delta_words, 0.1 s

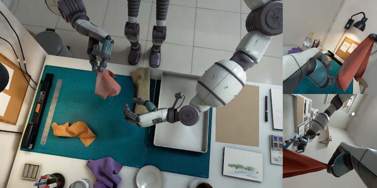R -145 668 301, -5 16 -99, 94 -34 -10, 0, tips 19 50 153, 25 68 155, 9 56 78. L -35 885 220, -65 46 60, 71 10 69, 25, tips 21 -36 153, 30 -81 155, 6 -81 154. Base. Camera 1038, 1 96 29, 100 -1 0

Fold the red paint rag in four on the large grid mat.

R left 1 tipaway 0t503513496i502487495m500500500 L right 2 up 5 away 21 ccw 8 tipleft 1 open 1t500501500i500501500m500499500 B500500500
